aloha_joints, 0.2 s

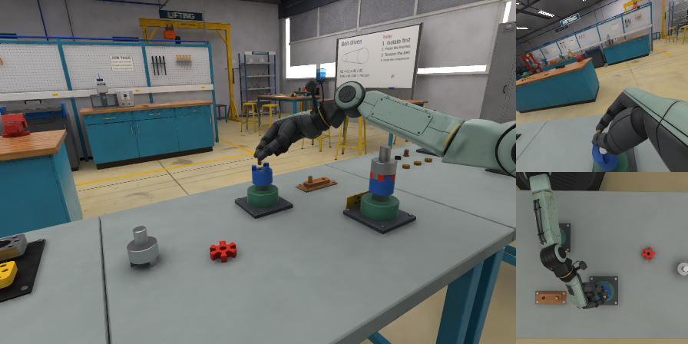R joints -32 24 83 27 -55 36, 615 499 146, -18 76 -62, 98 19 -5, 0, tips 20 45 148, 22 67 150, 8 54 76, -14 52 68. Torso joints 700. Camera -106 624 336, 94 -15 -31, -17 -99 -4
[-0.564, 0.427, 1.446, 0.468, -0.959, 0.629, 0.00, 0.020, 0.045, 0.148, 0.022, 0.067, 0.150, 0.008, 0.054, 0.076, -0.014, 0.052, 0.068, 0.700]

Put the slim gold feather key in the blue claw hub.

[-0.565, 0.424, 1.436, 0.468, -0.947, 0.625, 0.00, 0.022, 0.056, 0.145, 0.024, 0.055, 0.146, 0.008, 0.053, 0.077, -0.014, 0.052, 0.068, 0.700]
